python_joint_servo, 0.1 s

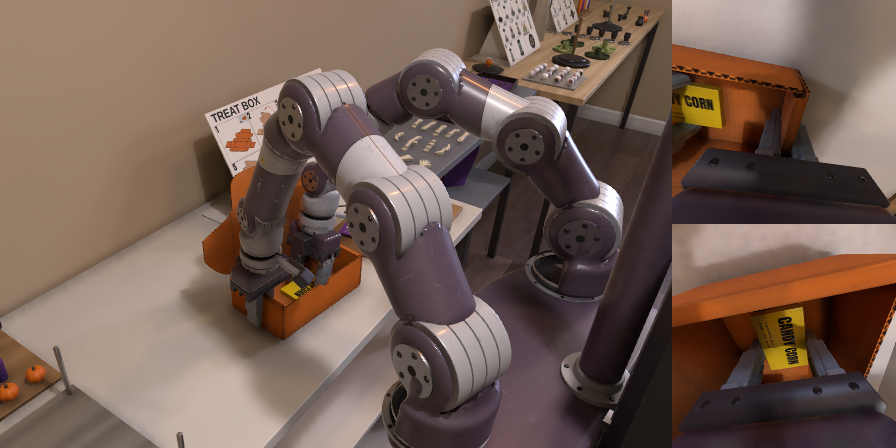R joints -17 41 18 86 18 33 -89, 481 -21 820, -1 17 -99, -100 -1 0, 57. L joints -12 39 13 100 -2 24 15, 476 108 823, 8 0 -100, -2 100 0, 13. Torso joints 655. Base. Camera -140 624 1526, 55 -64 -53, -74 -67 4
right.servo_j([-0.298, 0.723, 0.321, 1.506, 0.314, 0.567, -1.549])
right.gripper.move(0.057)
left.servo_j([-0.201, 0.687, 0.229, 1.738, -0.039, 0.413, 0.257])
left.gripper.move(0.013)
torso.move(0.655)
base.move(0.000, 0.000, 0.000)

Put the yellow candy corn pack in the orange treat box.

right.gripper.move(0.077)
left.gripper.move(0.010)
